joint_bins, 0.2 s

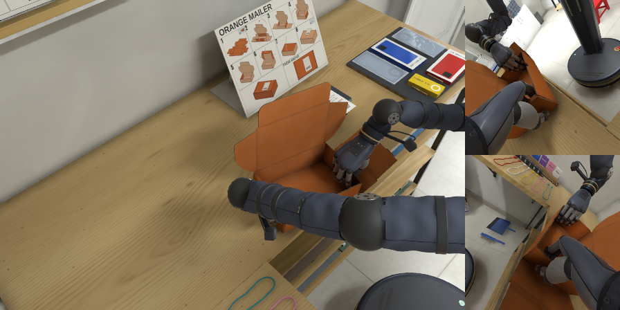R joints 13 19 -31 103 42 -70 -28, 442 -54 879, -3 2 -100, 47 88 0, 0, tips 17 40 123, 23 53 126, 4 50 124, -13 47 121, -27 50 110. L joints 76 17 -123 38 -28 71 49, 575 153 878, 9 -8 -99, 63 78 0, 18, tips 16 -41 122, 20 -75 124, 5 -74 124, -13 -72 121, -28 -75 109. Torso joints 826. Base. Camera 406 742 1855, 29 -58 -76, -89 -45 0

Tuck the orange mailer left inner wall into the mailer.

128 128 128 127 128 128 128 1 128 128 128 128 128 128 128 128 128 128 128 128 128 128 128 128 128 128 127 128 129 128 1 128 128 129 128 129 128 128 130 128 128 128 128 128 130 128 128 128 128 128
